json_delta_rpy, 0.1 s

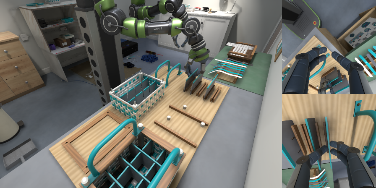R 568 32 888, -9 10 -99, -100 0 9, 5, tips 0 -12 146, 12 10 147, -12 10 147. L 403 197 960, 0 0 -100, 75 66 0, 12, tips 0 15 145, 12 -14 147, -12 -14 146. Base. Camera 758 -616 1273, -50 59 -64, 77 63 -3

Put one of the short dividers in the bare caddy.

{"right": {"position": {"x": 0.1, "y": -0.4, "z": 0.6}, "grip": 0.00, "thumb": {"thumb_x": 0.0, "thumb_y": 1.9, "thumb_z": 0.0}, "index": {"index_x": 0.0, "index_y": -1.6, "index_z": -0.5}, "middle": {"middle_x": 0.0, "middle_y": -1.6, "middle_z": -0.5}}, "left": {"grip": 0.10}}
